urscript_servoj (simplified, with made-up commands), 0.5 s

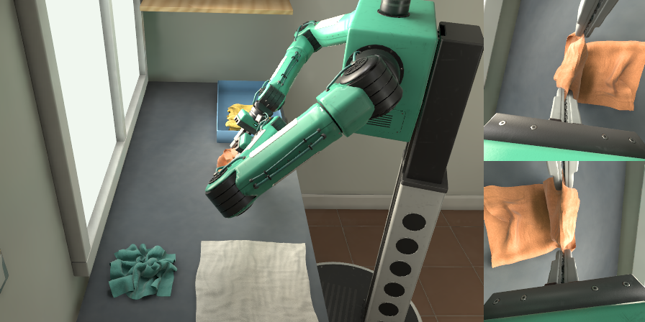R joints 57 43 -100 120 18 -54 -22, 487 -87 876, 49 35 -80, 70 38 60, 2. L joints 48 27 -97 120 4 -87 27, 451 21 880, 64 -10 -76, -74 -34 -58, 2. Torso joints 755. Base. Camera 74 1309 1782, 22 -80 -55, -96 -29 3
right: servoj([0.9972, 0.7560, -1.7394, 2.0868, 0.3178, -0.9436, -0.3801])
right: rq_move(251)
left: servoj([0.8408, 0.4641, -1.6914, 2.0884, 0.0717, -1.5110, 0.4635])
left: rq_move(250)
set_torso([0.755])
set_base([0.000, 0.000, 0.0000])

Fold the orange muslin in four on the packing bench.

right: servoj([0.7809, 0.8427, -1.6980, 2.0968, -0.0855, -0.8203, -0.2283])
right: rq_move(255)
left: servoj([0.7615, 0.3687, -1.8072, 2.0160, -0.1737, -1.6428, 0.5061])
left: rq_move(255)
set_base([0.000, 0.000, 0.0004])
